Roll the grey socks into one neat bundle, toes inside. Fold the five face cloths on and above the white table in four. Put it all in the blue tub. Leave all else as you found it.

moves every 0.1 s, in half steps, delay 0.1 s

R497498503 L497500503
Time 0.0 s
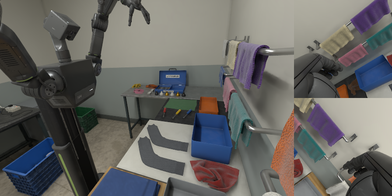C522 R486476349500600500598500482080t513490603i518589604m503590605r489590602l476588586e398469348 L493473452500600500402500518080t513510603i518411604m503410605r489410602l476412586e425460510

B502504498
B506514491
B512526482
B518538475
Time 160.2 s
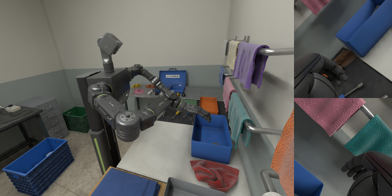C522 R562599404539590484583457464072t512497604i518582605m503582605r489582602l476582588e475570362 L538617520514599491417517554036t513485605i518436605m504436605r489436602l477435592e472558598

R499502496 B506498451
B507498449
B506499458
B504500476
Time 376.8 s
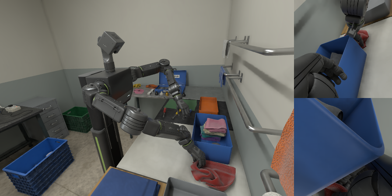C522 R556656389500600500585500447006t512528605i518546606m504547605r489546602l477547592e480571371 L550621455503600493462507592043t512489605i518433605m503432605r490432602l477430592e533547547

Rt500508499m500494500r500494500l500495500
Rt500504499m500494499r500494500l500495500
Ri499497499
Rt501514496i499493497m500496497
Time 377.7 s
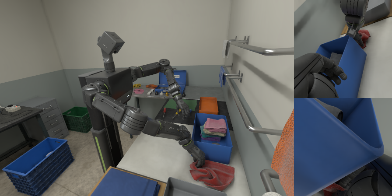C522 R556656389500600500585500447003t513528606i520542605m504545606r489539603l477540592e480571371 L550621455503600493462507592043t512489605i518433605m503432605r490432602l477430592e533547547

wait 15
R490498503
R483494505
R473488507e490486484
R463484510e489482482
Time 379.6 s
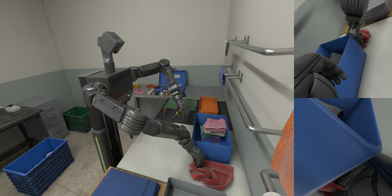C522 R555656389499600500585501447002t513528606i521541605m504545606r489539603l477540592e480571371 L550621455503600493462507592043t512489605i518433605m503432605r490432602l477430592e533547547

R454484514e484484477
R449488520e482488478
R446492523e482494480
R445496525500498500500e483494482
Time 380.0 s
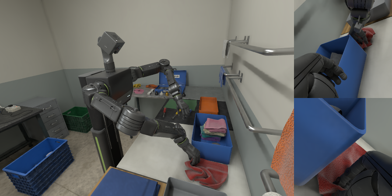C522 R549654391500600500585500447002t513528606i521541605m504545606r489539603l477540592e477568367 L550621455503600493462507592043t512489605i518433605m503432605r490432602l477430592e533547547

R443498528e483498484
R442498530500498500500e486500487
R442498530500498500500e486500487
R442498532
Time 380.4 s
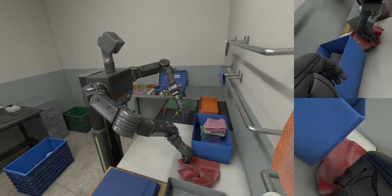C522 R541654395500600500585500447002t513528606i521541605m504545606r489539603l477540592e474567364 L550621455503600493462507592043t512489605i518433605m503432605r490432602l477430592e533547547

R444498532500498500500
R444498532
R442498532500496500500
R444498532500496500500e492504494
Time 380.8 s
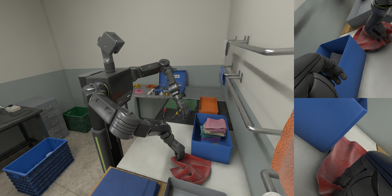C522 R532653400500600500585500448002t513528606i521541605m504545606r489539603l477540592e472568362 L550621455503600493462507592043t512489605i518433605m503432605r490432602l477430592e533547547

R444500532500494500500e495500495
R445500533500492500500
R445500535500490500500
R445500535501490502500
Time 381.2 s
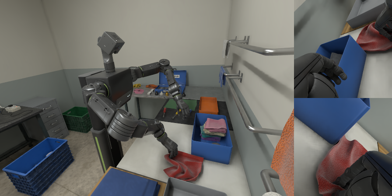C522 R523653406501600500587500451002t513528606i521541605m504545606r489539603l477540592e471569361 L550621455503600493462507592043t512489605i518433605m503432605r490432602l477430592e533547547

R445500533501488502500
R445500533500488500500
R447498533500488500500e498506499
R446498531500488500500e498506499
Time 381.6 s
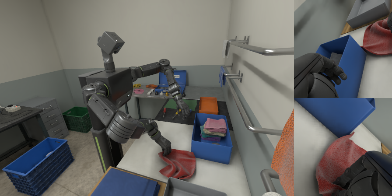C522 R514653411500600500590500456002t513528606i521541605m504545606r489539603l477540592e469571361 L550621455503600493462507592043t512489605i518433605m503432605r490432602l477430592e533547547

R443498528500486500500e495506497
R440500524500484500500e490508494
R439500521500480500500e485506490
R436500515501476502500e479502485
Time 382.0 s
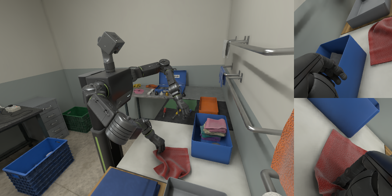C522 R506653416500600500593500463002t513528606i521541605m504545606r489539603l477540592e469572360 L550621455503600493462507592043t512489605i518433605m503432605r490432602l477430592e533547547

R435500511501472502500e467506478
R435500505500472500500e450512468
R436500501500472500500e437518465
R439500496500470500500e428516463
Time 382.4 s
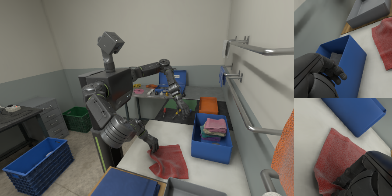C522 R496653418500600500597500477002t513528606i521541605m504545606r489539603l477540592e464573357 L550621455503600493462507592043t512489605i518433605m503432605r490432602l477430592e533547547

R441500489500470500500e419508460
R442500485500468500500e410502460
R445498480502470499500e403496462
R450498476502472499500e401490464
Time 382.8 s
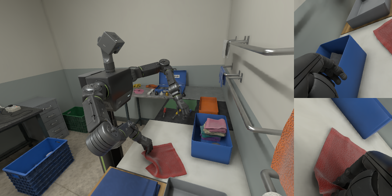C522 R486653416500600500600500493002t513528606i521541605m504545606r489539603l477540592e452575351 L550621455503600493462507592043t512489605i518433605m503432605r490432602l477430592e533547547

R458498476500476500500e412490474
R468500480500482500500e431490481
R480500487e456492489
R490500494500494500500
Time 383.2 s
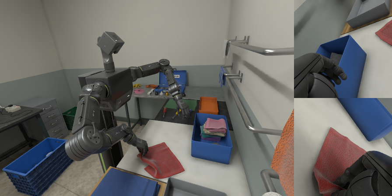C522 R479653413500600500600500507002t514528606i521541605m504545606r489539603l477540592e437574346 L550621455503600493462507592043t512489605i518433605m503432605r490432602l477430592e533547547

hold
hold
hold
hold
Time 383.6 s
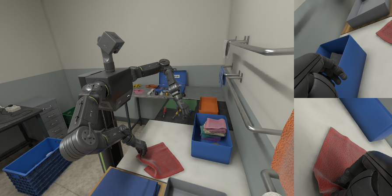C522 R478653412500600500600500510002t514528606i521541605m504545606r489539603l477540592e434573346 L550621455503600494462507592043t512489605i518433605m503432605r490432602l477430592e533547547

hold
L491504498500504500500
L481512493500508500500
L470522487500514500500
L460528482502520499500
L450536476502524499500
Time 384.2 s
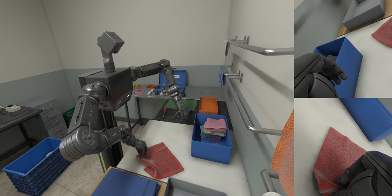C522 R478653412500600500600500510002t514528606i521541605m504545606r489539603l477540592e434573346 L547623454502600493466507594043t512489605i518433605m503432605r490432602l477430592e533548546

L443540472502528499500
L438542469501530502500
L435542466501532502500
L434542464502532501500
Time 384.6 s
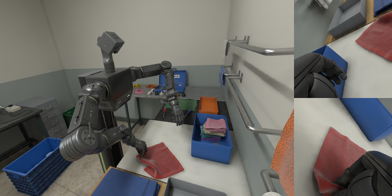C522 R478653412500600500600500510002t514528606i521541605m504545606r489539603l477540592e434573346 L538629449501600494481506598043t512489605i518433605m503432605r490432602l477430592e535551541

L431542460502534499500
L428542455502536499500
L427540451502538499500
L427540451504540501500e513500401
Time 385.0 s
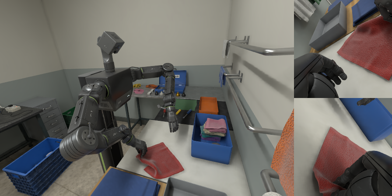C522 R478653412500600500600500510002t514528606i521541605m504545606r489539603l477540592e434573346 L527636442500600496500504600043t512489605i518433605m503432605r490432602l477430592e538554532

L431538452504540501500e505492395
L441536458504538499500e502488400
L449536464502534499500e497486404
L459532470500526500500e496496422
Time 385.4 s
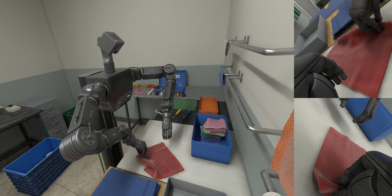C522 R478653412500600500600500510002t514528606i521541605m504545606r489539603l477540592e434574346 L517643435500600498522502598043t512489605i518433605m503432605r490432602l477430592e539554516

L467532476500518500500e495508437
L470530481500514500500e493514452
L473530484500512500500e493518460
L480524487500510500500e494510462
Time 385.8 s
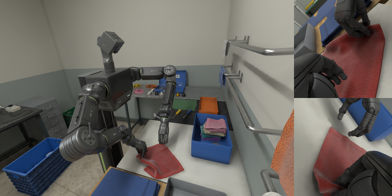C522 R478653412500600500600500510002t514528606i521541605m504545606r489539603l477540592e434573346 L512648430499600499533502595043t512489605i518433605m503432605r490432602l477430592e539555505

L485520490500508500500e494506469
L490516494500506500500e494500471
L496512499499506498500
L496508501
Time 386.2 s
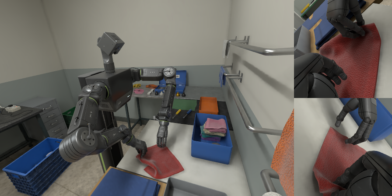C522 R478653412500600500600500510002t514528606i521541605m504545606r489539603l477540592e434574346 L509652428499600499537501593043t512489605i518433605m503432605r490432602l477430592e538556500

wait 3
L499498502
hold
L499500502
L499504502
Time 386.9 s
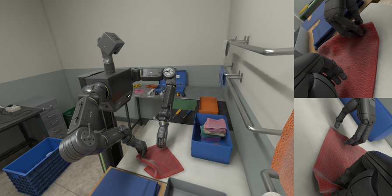C522 R478653412500600500600500510002t514528606i521541605m504545606r489539603l477540592e434574346 L509652428500600499538501592043t512489605i518433605m503432605r490432602l477430592e537556499

L499508502
L499512502
L499514502
L499516502
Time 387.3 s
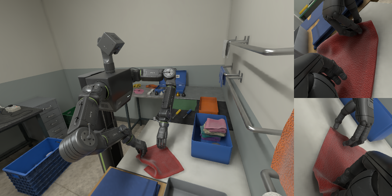C522 R478653412500600500600500510002t514528606i521541605m504545606r489539603l477540592e434574346 L509654428500600499538501592043t512489605i518433605m503432605r490432602l477430592e537558499

L499514502
L499512502
L499508502
hold
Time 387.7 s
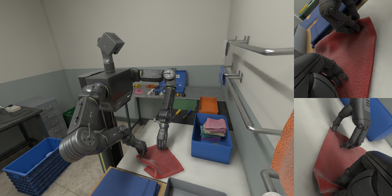C522 R478653412500600500600500510002t514528606i521541605m504545606r489539603l477540592e434574346 L509656428500600499538501592043t512489605i518433605m503432605r490432602l477430592e537560499

hold
Lm500500501
hold
Li500499501
hold
Lt500495500i500505500m500505500r500505500l500505500
hold
Li500505500m500505500r500505500l500505500
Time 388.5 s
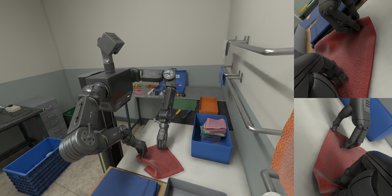C522 R478653412500600500600500510002t514528606i521541605m504545606r489539603l477540592e434574346 L509656428500600499538501592040t512487604i518435606m503434605r490434602l477433592e537560499

Lt500496500i500505500m500505500r500505500l500505500
Lt500496500i500505500m500505500r500505500l500505500
Lt500496500i500506500m500506500r500505500l500505500
Lt500495500i500506500m500506500r500505500l500505500
